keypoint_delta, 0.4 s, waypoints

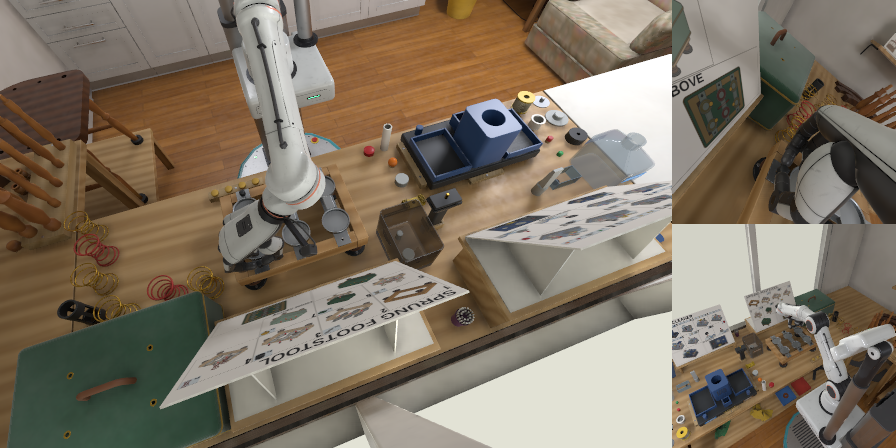R -199 693 254, 0 100 2, -94 0 -33, 2, tips 24 49 154, 26 81 156, 10 64 92, -15 60 81, -31 59 74. Base. Camera 798, -2 89 46, 100 2 0

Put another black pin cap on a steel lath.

R500508500496500499504500502t500503499i500497499m500500500r500500500l501500500 B500500500
